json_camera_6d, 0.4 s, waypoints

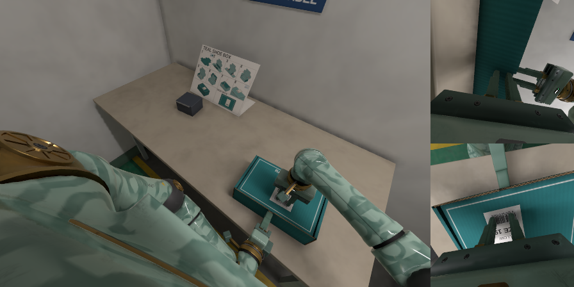R 241 197 603, -4 68 73, -81 -45 37, 28. L 182 257 597, 57 -47 68, 12 -77 -63, 14. Base. Head 35 50. Camera 1473, 0 -64 -77
{"right": {"position": [0.241, 0.197, 0.603], "rotation": [-0.581, 0.578, -0.572, -0.813, -0.446, 0.375], "gripper": 0.028}, "left": {"position": [0.182, 0.257, 0.597], "rotation": [-0.815, -0.440, 0.376, 0.123, -0.767, -0.630], "gripper": 0.014}, "base": [0.000, 0.000, 0.000], "head": [0.611, 0.871]}

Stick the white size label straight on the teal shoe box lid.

{"right": {"position": [0.238, 0.204, 0.603], "rotation": [-0.578, 0.565, -0.589, -0.815, -0.442, 0.376], "gripper": 0.028}, "left": {"position": [0.183, 0.255, 0.598], "rotation": [-0.819, -0.439, 0.370, 0.120, -0.762, -0.637], "gripper": 0.014}, "base": [0.000, 0.000, 0.001], "head": [0.611, 0.871]}
